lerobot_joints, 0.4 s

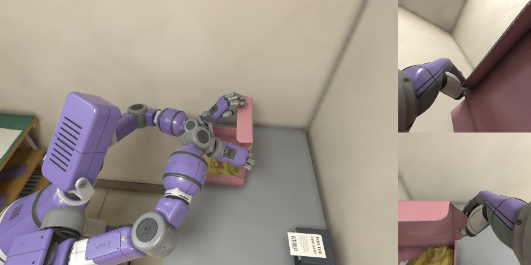R joints 149 2 -87 72 60 -81 110, 662 123 236, 34 40 -85, 87 -49 11, 32, tips 15 23 125, 21 70 126, 4 70 125, -13 71 122. L joints 94 61 -51 101 -47 -49 101, 702 357 271, 96 27 -7, -8 1 -100, 0, tips 17 -39 123, 20 -52 125, 4 -51 124, -13 -53 119. Torso joints 240. Base. Camera 480 -444 1002, 4 67 -74, 100 -5 1
{"right_j1.pos": 148.9, "right_j2.pos": 2.1, "right_j3.pos": -86.8, "right_j4.pos": 72.1, "right_j5.pos": 60.5, "right_j6.pos": -81.2, "right_j7.pos": 110.0, "right_grip.pos": 33, "right_thumb_x.pos": 15.2, "right_thumb_y.pos": 23.4, "right_thumb_z.pos": 124.7, "right_index_x.pos": 20.8, "right_index_y.pos": 70.3, "right_index_z.pos": 125.7, "right_middle_x.pos": 4.1, "right_middle_y.pos": 70.2, "right_middle_z.pos": 125.3, "right_ring_x.pos": -12.7, "right_ring_y.pos": 71.3, "right_ring_z.pos": 121.5, "left_j1.pos": 94.4, "left_j2.pos": 60.9, "left_j3.pos": -51.1, "left_j4.pos": 101.5, "left_j5.pos": -47.0, "left_j6.pos": -48.8, "left_j7.pos": 101.4, "left_grip.pos": 0, "left_thumb_x.pos": 16.8, "left_thumb_y.pos": -39.5, "left_thumb_z.pos": 123.5, "left_index_x.pos": 20.4, "left_index_y.pos": -52.1, "left_index_z.pos": 125.0, "left_middle_x.pos": 4.0, "left_middle_y.pos": -51.4, "left_middle_z.pos": 123.7, "left_ring_x.pos": -12.6, "left_ring_y.pos": -52.6, "left_ring_z.pos": 118.8, "t1.pos": 239.5, "forward.pos": 0.0, "left.pos": 0.0, "turn_left.pos": 0.0}

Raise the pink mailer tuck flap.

{"right_j1.pos": 148.8, "right_j2.pos": 1.8, "right_j3.pos": -86.8, "right_j4.pos": 71.5, "right_j5.pos": 60.5, "right_j6.pos": -81.0, "right_j7.pos": 109.7, "right_grip.pos": 33, "right_thumb_x.pos": 15.3, "right_thumb_y.pos": 23.3, "right_thumb_z.pos": 124.8, "right_index_x.pos": 20.9, "right_index_y.pos": 70.2, "right_index_z.pos": 125.8, "right_middle_x.pos": 4.1, "right_middle_y.pos": 69.3, "right_middle_z.pos": 125.2, "right_ring_x.pos": -12.7, "right_ring_y.pos": 71.4, "right_ring_z.pos": 121.6, "left_j1.pos": 92.3, "left_j2.pos": 59.3, "left_j3.pos": -51.0, "left_j4.pos": 99.0, "left_j5.pos": -52.8, "left_j6.pos": -49.4, "left_j7.pos": 106.2, "left_grip.pos": 0, "left_thumb_x.pos": 18.5, "left_thumb_y.pos": -64.6, "left_thumb_z.pos": 111.4, "left_index_x.pos": 19.2, "left_index_y.pos": -31.2, "left_index_z.pos": 113.9, "left_middle_x.pos": 4.8, "left_middle_y.pos": -44.7, "left_middle_z.pos": 119.7, "left_ring_x.pos": -11.5, "left_ring_y.pos": -52.9, "left_ring_z.pos": 120.0, "t1.pos": 239.2, "forward.pos": 0.0, "left.pos": 0.0, "turn_left.pos": 0.0}
